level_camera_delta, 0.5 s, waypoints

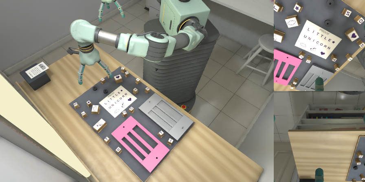R -170 646 1034, 0 100 0, 27 0 -96, 142, tips 0 -82 147, 71 41 147, -71 41 147. L -210 662 571, 0 100 0, -27 0 96, 142, tips 0 82 147, 71 -41 147, -71 -41 147. Base. Camera 882, -1 82 57, 100 1 0

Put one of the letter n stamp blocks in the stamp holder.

R501500501500500500500 L501499501500500500500 B518481417
